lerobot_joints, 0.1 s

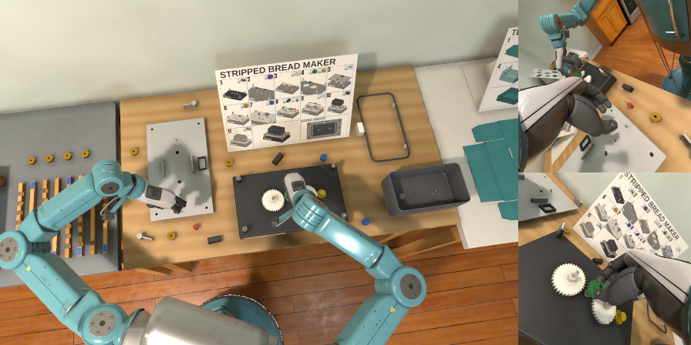R joints 92 36 -72 110 57 -80 50, 555 -91 114, 0 0 -100, 93 38 0, 10, tips 15 34 124, 24 60 125, 6 58 125. L joints 84 72 -58 119 113 -75 -36, 422 241 142, 0 0 -100, -14 99 0, 26, tips 15 -27 124, 24 -67 126, 7 -68 125. Torso joints 209. Base. Camera 247 -74 1195, 31 8 -95, 25 -97 0
{"right_j1.pos": 91.8, "right_j2.pos": 35.6, "right_j3.pos": -72.4, "right_j4.pos": 110.4, "right_j5.pos": 57.1, "right_j6.pos": -79.7, "right_j7.pos": 49.9, "right_grip.pos": 10, "right_thumb_x.pos": 14.9, "right_thumb_y.pos": 34.4, "right_thumb_z.pos": 124.4, "right_index_x.pos": 23.8, "right_index_y.pos": 60.2, "right_index_z.pos": 125.5, "right_middle_x.pos": 6.4, "right_middle_y.pos": 57.7, "right_middle_z.pos": 125.2, "left_j1.pos": 84.0, "left_j2.pos": 71.6, "left_j3.pos": -58.0, "left_j4.pos": 118.8, "left_j5.pos": 113.4, "left_j6.pos": -75.0, "left_j7.pos": -36.2, "left_grip.pos": 27, "left_thumb_x.pos": 15.1, "left_thumb_y.pos": -26.7, "left_thumb_z.pos": 124.5, "left_index_x.pos": 23.6, "left_index_y.pos": -67.4, "left_index_z.pos": 125.7, "left_middle_x.pos": 6.7, "left_middle_y.pos": -67.5, "left_middle_z.pos": 125.4, "t1.pos": 209.0, "forward.pos": 0.0, "left.pos": 0.0, "turn_left.pos": 0.0}

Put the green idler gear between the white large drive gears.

{"right_j1.pos": 92.5, "right_j2.pos": 36.5, "right_j3.pos": -73.2, "right_j4.pos": 110.0, "right_j5.pos": 58.9, "right_j6.pos": -77.2, "right_j7.pos": 46.8, "right_grip.pos": 0, "right_thumb_x.pos": 14.5, "right_thumb_y.pos": 43.1, "right_thumb_z.pos": 122.0, "right_index_x.pos": 22.9, "right_index_y.pos": 56.0, "right_index_z.pos": 124.3, "right_middle_x.pos": 6.3, "right_middle_y.pos": 53.5, "right_middle_z.pos": 123.3, "left_j1.pos": 84.1, "left_j2.pos": 71.6, "left_j3.pos": -58.0, "left_j4.pos": 118.8, "left_j5.pos": 113.5, "left_j6.pos": -75.1, "left_j7.pos": -36.1, "left_grip.pos": 27, "left_thumb_x.pos": 15.2, "left_thumb_y.pos": -26.5, "left_thumb_z.pos": 124.5, "left_index_x.pos": 23.5, "left_index_y.pos": -67.4, "left_index_z.pos": 125.7, "left_middle_x.pos": 6.7, "left_middle_y.pos": -67.8, "left_middle_z.pos": 125.3, "t1.pos": 208.4, "forward.pos": 0.0, "left.pos": -0.1, "turn_left.pos": 0.0}
